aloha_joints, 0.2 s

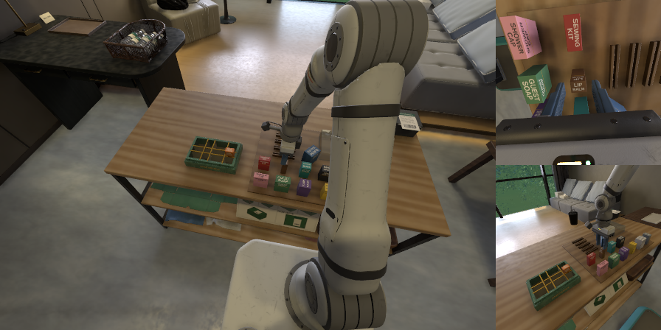R joints -14 33 117 1 30 -76, 514 116 107, 0 1 -100, 100 -1 0, 41. Torso joints 549. Base. Camera -6 162 770, 56 11 -82, 19 -98 0
[-0.247, 0.582, 2.038, 0.014, 0.519, -1.323, 0.37, 0.549, 0.000, 0.000, 0.000]

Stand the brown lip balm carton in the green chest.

[-0.230, 0.598, 2.050, 0.004, 0.493, -1.331, 0.37, 0.549, 0.000, 0.000, 0.000]
